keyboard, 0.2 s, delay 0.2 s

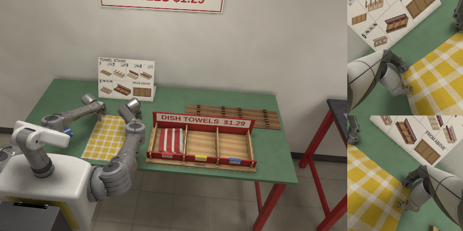R -247 1344 1342, -1 99 -10, 2 10 99, 50, tips 13 18 134, 26 83 135, 7 84 135, -11 43 72. L -483 1344 1370, 0 99 -11, -16 -11 -98, 48, tips 13 -18 134, 25 -81 135, 7 -83 135, -11 -44 72. Base. Camera 1363, 1 70 72, 100 -1 0

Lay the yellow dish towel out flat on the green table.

R> w2 L> f2 z3 index 1 -2 1
